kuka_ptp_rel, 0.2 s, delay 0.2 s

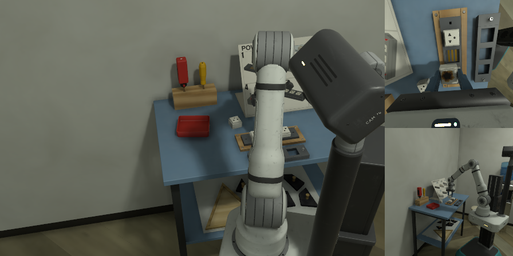R joints 84 20 111 0 49 73, 106 -473 90, 0 0 -100, -39 92 0, 41. Torso joints 395. Base. Camera 37 671 958, 23 -75 -62, -97 -25 -6

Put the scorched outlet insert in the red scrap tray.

PTP_REL {A1 -5.24, A2 1.62, A3 -2.53, A4 -0.01, A5 0.89, A6 5.24}
GRIP(30.9)
